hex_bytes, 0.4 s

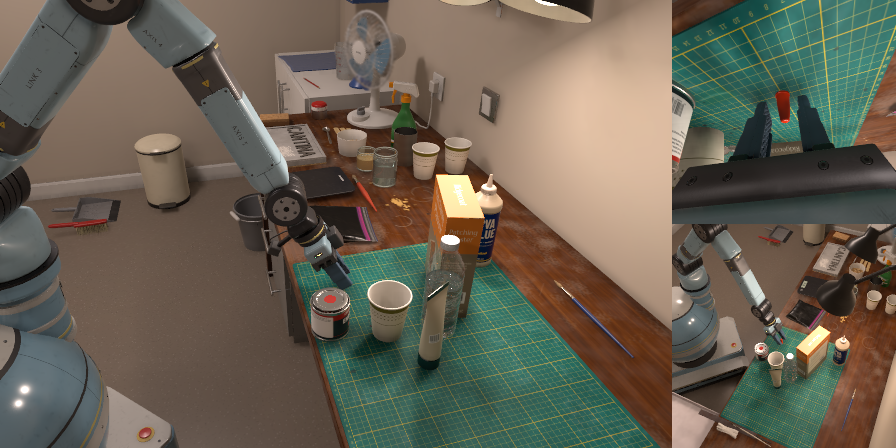R 14 649 822, 50 87 4, -9 0 100, 32. Camera 678, 0 53 85, 100 0 0

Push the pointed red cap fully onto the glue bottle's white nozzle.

7FD805806800800800FFC
